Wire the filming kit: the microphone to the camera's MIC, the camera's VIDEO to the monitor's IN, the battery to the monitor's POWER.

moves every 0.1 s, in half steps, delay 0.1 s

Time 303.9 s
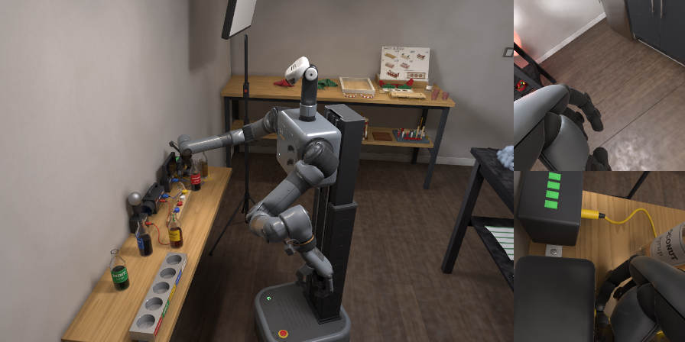C529 R401762703460584464552553567000t515535608i524551609m506545563r486543557e496695703 L542708448476596490405478522010t517472608i526435609m506456575r487459567e507702531

R498500499t502500499i501505499m500499507r500497506
Rt501495500i501511500m500498508r500499507
Rt501494500i501511500m500499508r500498507 L501500498
Rm500501506r500499505
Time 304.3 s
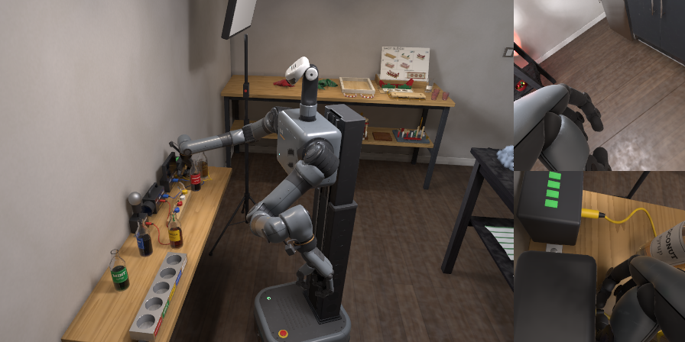C529 R401762703460584464552553567001t516533607i525558609m506543571r487541563e496695703 L542708448476596490405478522010t517472608i526435609m506456575r487459567e507703531

R502498501t501496500i500503500m500501503
R502492501t501499500
R503484499e504490510
R504470500500498500500t500501500
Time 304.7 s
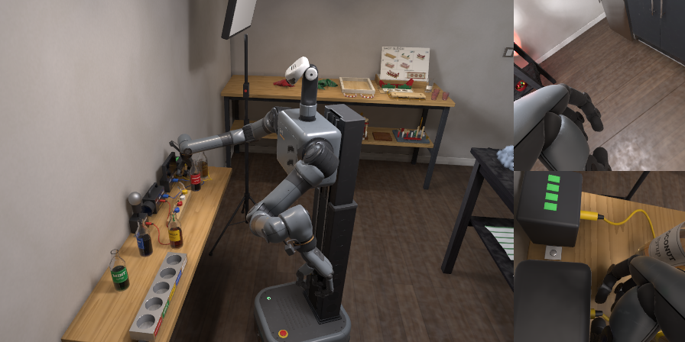C529 R401761703460584464552553567008t517529607i525563609m506544575r487540567e496695704 L542708448476596490405478522010t517472608i526435609m506456575r487459567e507703531

R506458500
R508446497499496502500
R509440493497494501500
R510434491497494501500
